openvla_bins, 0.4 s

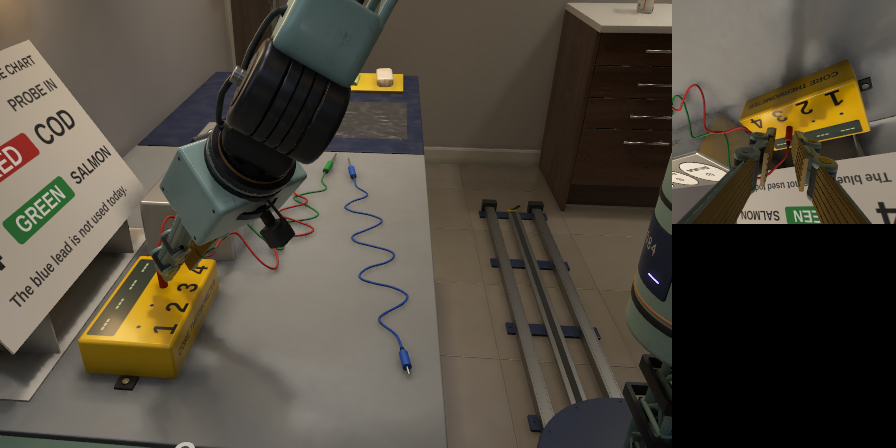R -205 45 776, -48 45 75, -67 36 -65, 26. Base. Camera 526, -1 -88 -48

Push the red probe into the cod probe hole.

156 83 141 150 108 88 37 128 128 128
